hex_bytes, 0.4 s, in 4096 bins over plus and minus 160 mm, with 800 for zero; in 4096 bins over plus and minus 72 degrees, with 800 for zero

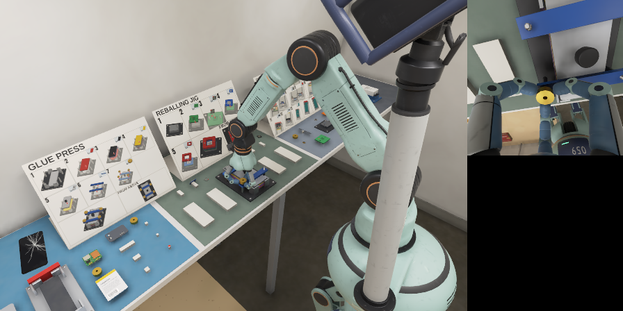R 24 786 885, 1 100 0, 100 -1 4, 27, tips 0 -22 132, 19 11 132, -18 11 132. Base. Camera 839, -1 59 80, 100 1 0

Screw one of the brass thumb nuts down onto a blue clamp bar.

800800800806805243CC98007EF80D8008008007F580080D800800800
